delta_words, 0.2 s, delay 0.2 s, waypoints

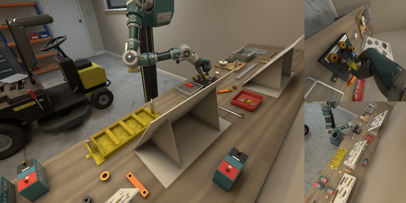R 317 424 833, 38 82 -43, 75 0 66, 7, tips 15 33 124, 15 64 125, 6 45 62, -10 42 56, -22 42 51. Base. Camera 488, -5 58 81, 100 8 0

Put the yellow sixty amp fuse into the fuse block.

R down 4 tipaway 0 close 7t503521493i504479492m500500500r500501499l501500500 B500500500
